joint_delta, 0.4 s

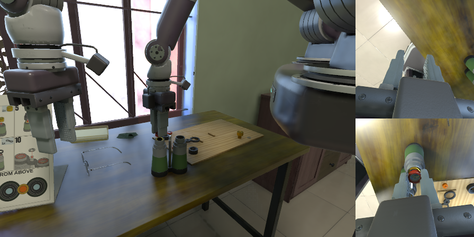R joints -27 51 12 92 0 26 -42, 441 7 147, -1 -1 -100, 93 -36 0, 22. L joints 14 31 26 88 0 35 0, 466 293 225, 0 0 -100, 25 -97 0, 36. Torso joints 785. Base. Camera 133 481 382, 44 -84 -33, -88 -47 3

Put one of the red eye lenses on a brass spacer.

R500504501497501497499479 L500500500500500500499500 B500500500
